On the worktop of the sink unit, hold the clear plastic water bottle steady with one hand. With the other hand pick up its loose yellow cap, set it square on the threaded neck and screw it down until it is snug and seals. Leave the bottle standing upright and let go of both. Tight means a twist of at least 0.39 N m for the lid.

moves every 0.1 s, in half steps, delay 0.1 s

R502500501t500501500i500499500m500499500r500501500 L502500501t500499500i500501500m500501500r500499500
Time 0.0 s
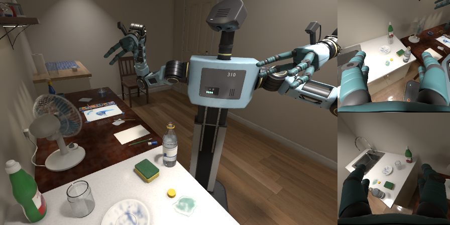C528 R450527430479541411411530534111t519434631i519566631m481566631r481434631e465576505 L579528367411545488489503599112t519566631i519434631m481434631r481566631e674562391

R501500498502498501500t500512500i500488500m500488500r500512500 L499500502t500495500i500505500m500505500r500495500
R501500496504496505500 L497504500
R501502486509492511500t500511500i500489500m500489500r500511500 L491508499499500502500t500495500i500505500m500505500r500495500
R500502473514486518500t500511499i500490499m500490499r500510499 L482514497500502503500t500495500i500505500m500505500r500495500
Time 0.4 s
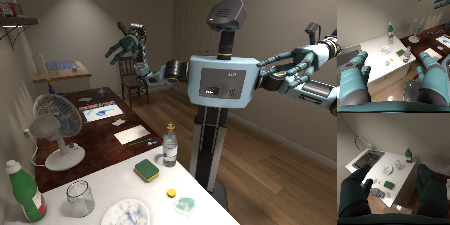C528 R450527429480542411410529534094t519445631i519556632m481556632r481444632e464576505 L579529367411545488488503599107t519561631i519438631m481438631r481562631e674562390

R500504456521480525500t500511500i500489500m500490500r500510500 L475522494499502504500t500495500i500505500m500505500r500495500
R500506438525472533500t500511500i500489500m500489500r500511500 L465528490501502506500t500496501i500507502m500507502r500493502
R501510420529466538500t500512500i500489500m500489500r500511500 L458536487501502506500t500485502i500523502m500523502r500477502
R503514401531460542500t500511500i500489500m500489500r500511500 L451544487501502506500t500494501i500509502m500509502r500491502
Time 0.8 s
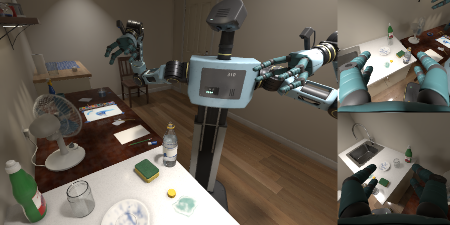C528 R450528422484549414404512525070t519458631i519544631m481544631r481456631e460571503 L574532366410543489489503599094t519556632i519445632m481445632r481555632e673564390

R507520381533456543500t500512500i500489500m500489500r500511500 L445552487500502507500t500488500i500518500m500518500r500482500
R514526365533452543500t500505500i500488500m500489500r500511500e434426418 L439558488500502507500t500508498i500488497m500488497r500512497
R524538350533450543500t500505500i500495500m500495500r500505500 L437564492500502507500
R533550339531446542500t500504500i500495500m500495500r500505500 L433570494500502507500i500486498m500486498r500514498
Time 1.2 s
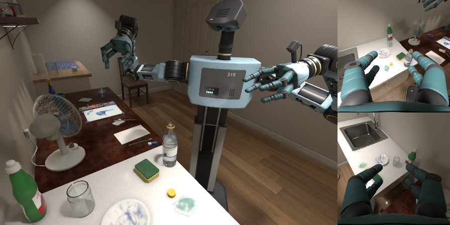C528 R451532404491561422401487501046t519469631i519531632m481532632r481468632e450560495 L565540363409540490491502600079t519549632i519454633m481454633r481546633e670568388

R544566332530444541500t500504499i500494499m500494499r500506499 L431578500500502507500
R554582332528442540500t500511497i500482495m500482495r500518495 L431582507500504507500
R568598337526440539500t500505499i500493498m500493498r500507498 L431588514500504507500
R577612346526438536500t500498501i500503501m500502501r500498501 L430590521501502508500
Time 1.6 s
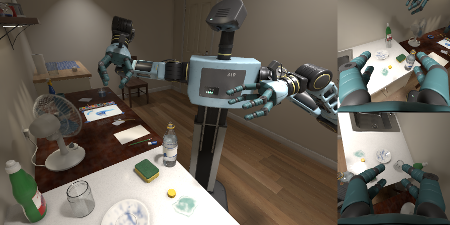C528 R457543377498573432411469468027t519478630i519521630m481522629r481479629e442549476 L554552363407536492492502600095t519556631i519445631m481445631r481555631e665575387

R585624359523436534500i500508502 L432594530501502508500
R590632375522436531500 L434594536500502507500
R593638395521434530500e513502376 L437594543500502507500
R595642413520432527500m500501500e520508384 L439592550500502507500
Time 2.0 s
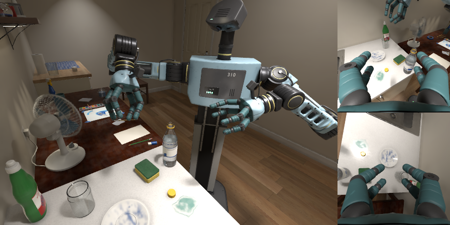C528 R470562355506583444434461436036t519473631i519526631m481526631r481474631e440545454 L543567367406532493493501600095t519556631i519445631m481444631r481555631e661584388

R594642432517432524500e524512399 L446588555500502507500
R591642449516430522500 L450582560500504507500
R585640468516430519500 L456576562500504507500
R579636483516430516500 L460570562500504507500
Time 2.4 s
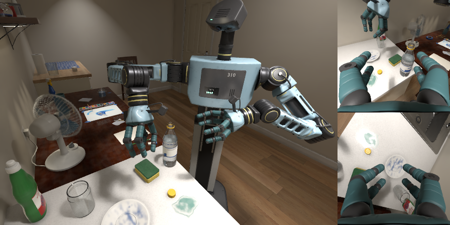C528 R484585344513589457468463413037t519473631i519527631m481527631r481473631e443547437 L533581375404528495495501600095t519556631i519444631m481444631r481555631e656593392

R570630499513432512500 L465562559501502506500
R561620512512434511500 L469554554501502506500
R551610522511438508500 L473544547501502506500
R541596529508444506500 L475538541501502506500
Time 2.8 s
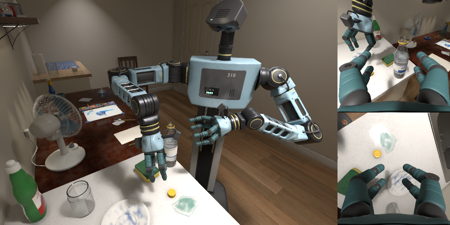C528 R495606343520594471505469405037t519473631i519527631m481527631r481473631e447552427 L527591383403525496496501600095t519556631i519445631m481444631r481556631e653600398

R531582532508452503500 L481530533501502506500
R523568534506460502500 L484524526
R515550528504470501500 L489516519500502503500
R508536523502478501500 L491510513
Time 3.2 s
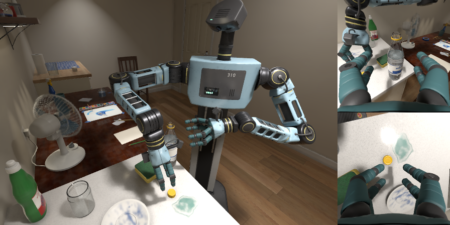C528 R500619348524595480530473408037t519473631i519527631m481527631r481473631e449557425 L524596388403523497497500600095t519556631i519445631m481444631r481556631e650605402

R506522516502486501500
L498502506
hold
hold
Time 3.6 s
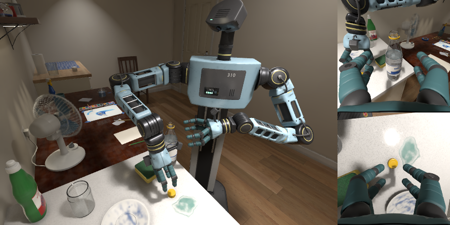C528 R501623350525595483538474411037t519473631i519527631m481527631r481473631e449559425 L523597389402522498497500600095t519556631i519444631m481444631r481556631e649606403

hold
L502500501
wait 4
R503498502 L503498502
L505498504
hold
hold
hold
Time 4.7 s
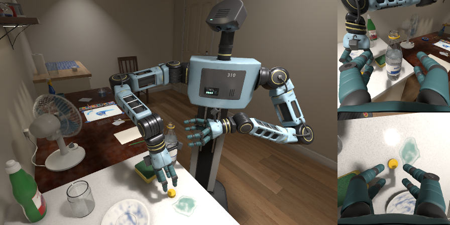C528 R501623350525595483538474411037t519473631i519527631m481527631r481473631e449559425 L523597390403522498497500600095t519556631i519444631m481444631r481556631e650605403

R503498502t500502500i500499500m500499500r500502500 L500500503t500498500i500501500m500501500r500499500
R507502500504500505500t500503499i500496499m500495499r500506499 L496508502499500502500t500495500i500504500m500504500r500496500
R513506499508500513500t500512497i500483496m500482495r500518495 L490520503499500504500t500495500
R520516497514500522500t500504499i500495499m500494499r500506499 L479534502t500495500i500504500m500504500r500496500
R526522494519500528500t500511497i500485496m500485495r500516495 L469546502500500507500t500495500i500505500m500505500r500495500
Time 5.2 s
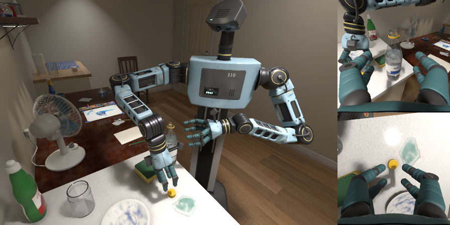C528 R501623350523596485538477410028t519478630i519522630m481522630r481479630e450559424 L522598390402521498497500600088t519552631i519447631m481447631r481553631e649606403

R525530493519502531500t500496502i500506502m500507502r500492502 L457552501500500507500
R524534495519502531500t500495502 L452552502500500510500t500497500i500504500m500504500r500496500
R517536497514500525500r500489503 L447546501499500509500t500489500i500515500m500515500r500485500
R512534501510500517500 L446538503499500509500t500500501i500502500m500502500r500498500
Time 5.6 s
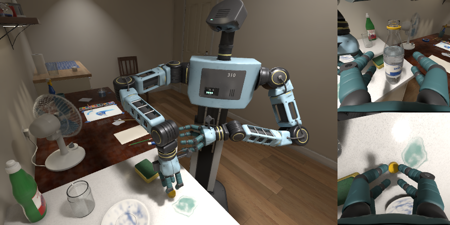C528 R505628349508600495540492409022t519480631i519519630m481518630r481482630e457559414 L516606390402517498498500600079t519547631i519451631m481451631r481549631e645608404

R506532502506500509500 L449528503500500507500t500503500i500499500r500501500
R503528502504500505500 L453520503501500506500
R502522501 L464514501499500504500
R502514501 L476508500
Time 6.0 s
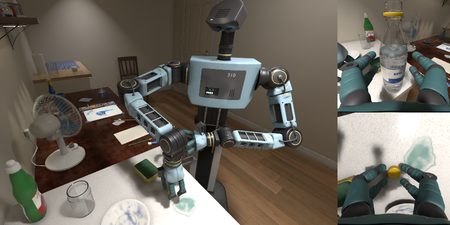C528 R506633349501600500540500408029t519477631i519523631m481523631r481477631e461561410 L508611390401513498498500600076t519547631i519455631m481455631r481545631e638610403

R503508502 L487502501m500499500
hold
hold
hold
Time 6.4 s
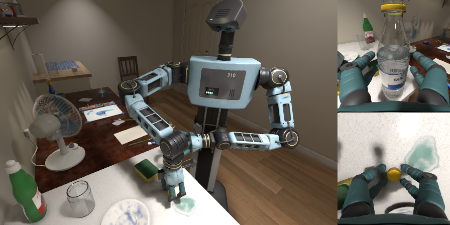C528 R506635349500600500540500409029t519477631i519523631m481523631r481477631e462562409 L504612389401512498498500600077t519547631i519454631m481454631r481546631e635610403

L502500501
hold
Rt500506500i500495500m500495500r500506500 Lt500495500i500504500m500504500r500496500
Rt500512500i500488500m500489500r500512500
Rt500512500m500489500r500512500 Lt500495500i500504500m500504500r500496500
Rt500503499i500496499m500496499r500505499 Lt500495500i500504500m500504500r500496500
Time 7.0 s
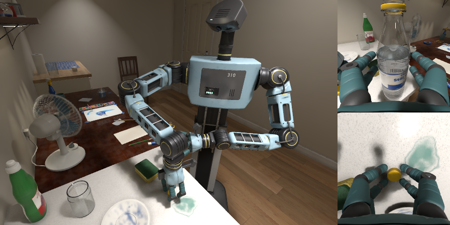C528 R506635349500600500540500409020t519482631i519519631m481519631r481481631e462562409 L504612389401512498498500600072t519544631i519456631m481456631r481544631e635610403

Rt500508497i500488496m500488496r500513495 Lt500495500i500504500m500505500r500496500
Rt500512494i500482491m500481491r500519491 Lt500495500i500504500r500496500
Rt500511495i500484493m500483493r500517492 Lt500495500i500505500m500505500r500495500
R502498501t500509496 Lt500495500m500505500
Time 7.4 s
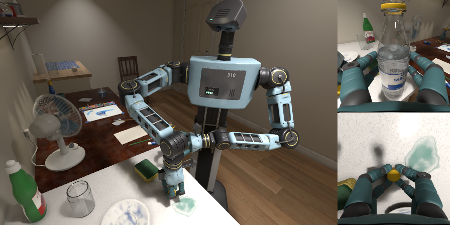C528 R506635349500600500540500409004t519490630i519511630m481511630r481490630e462562409 L504612389401512498498500600062t519538631i519460631m481460631r481540631e635610403

Lt500499500i500500499m500505500r500495500
Ri500486494r500515493 Li500501500m500501500r500499500
Ri500485493r500516492 Lt500494499i500510499m500509499r500491499
Rm500486493 Lt500488498i500518498m500518497r500483497
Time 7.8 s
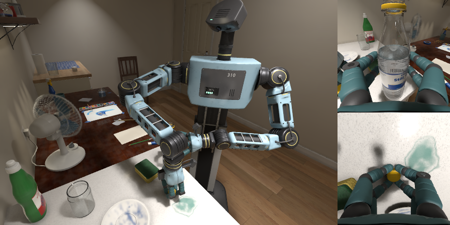C528 R506635349500600500540500409002t519492629i519510629m481510629r481490630e462562409 L504612389401512498498500600060t519537631i519461631m481462631r481537631e635610403

R502496501r500517492 Lt500484497i500523496m500523495r500477495
R502484501499498502500t499508497m500485493
R502464501497496500500i500484492r500517491e493476503 Lm500521496
R502430501497494500500e488462506 Lr500480496
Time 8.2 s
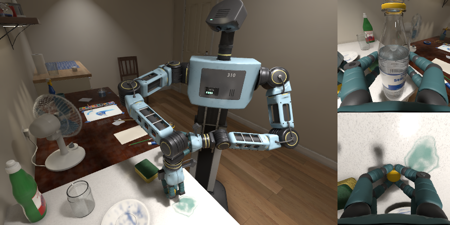C528 R506635349500600500541500409001t519492629i519510629m481509629r481490630e462561409 L504612389401512498498500600053t519534630i519465631m481465631r481534631e635610403

R502396504496490499500
R500364503494488501500t499510496i500483492m500484492r500518491
R502342504494486501500
R502328504494484501500
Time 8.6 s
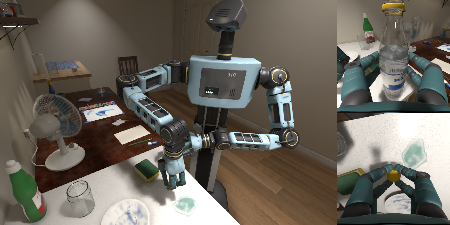C528 R506621349500600498545498411001t519492629i519509629m481509629r481491629e459555410 L504612389401512498498500600051t519533630i519466631m481466631r481533631e635610403

R503322507496482502500
R502320511496482502500
R501324523496482502500
R496344556494482501500
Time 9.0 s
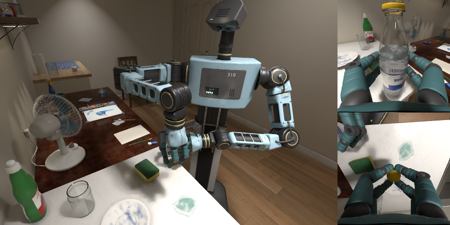C528 R506594350500600494553495415001t520492629i519509629m481509629r481491629e458545412 L504612389401512498498500600051t519533630i519466631m481466631r481533631e635610403

R491374595493482503500
R487422631493484503500e447476580
R484464652495484504500e441490596
R484494652496486502500
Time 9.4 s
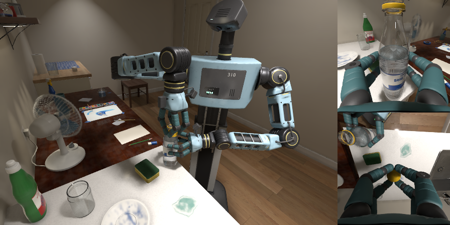C528 R505573361500599490561492421001t520492629i519509629m481509629r481491629e453538419 L505612389401512498498500600051t519533630i519466631m481466631r481533631e635610403

R488508637499486502500
R492510607
R494510577502492501500
R497506545502496501500
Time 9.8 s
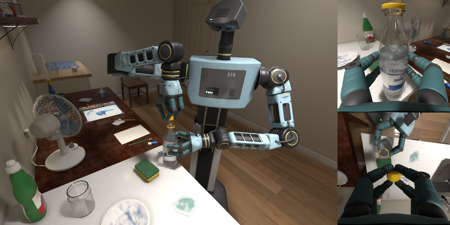C528 R502572382499599487566490426001t520492629i519509629m481509629r481491629e445539435 L504612390401512498498500600051t519533630i519466631m481466631r481533631e635610403

hold
hold
hold
hold
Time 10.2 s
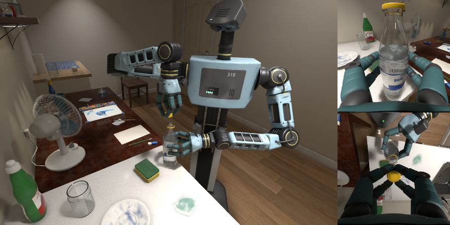C528 R501573388499599487568491427001t520492629i519509629m481509629r481491629e443540439 L504612389401512498498500600051t519533630i519466631m481466631r481533631e635610402

hold
R503498502
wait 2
R505506504503500500500
R508514506507500500500
